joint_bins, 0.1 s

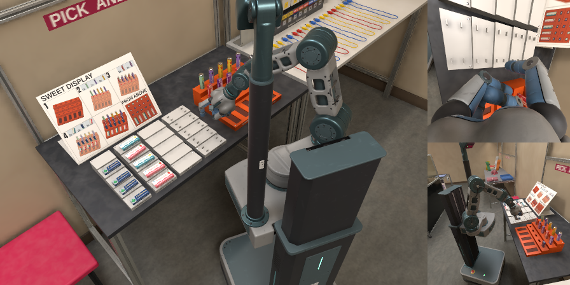R joints 81 -122 12 122 -4 13 55, 422 154 948, 37 41 -83, 92 -27 28, 0, tips 0 23 127, 31 0 158, 0 -18 94, -23 0 158. Torso joints 575. Base. Camera -615 424 1875, 68 -18 -71, -31 -95 -6

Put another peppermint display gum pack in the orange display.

116 125 131 122 132 134 150 0 128 128 128 128 128 128 128 128 128 128 128 128 128 128 128 128
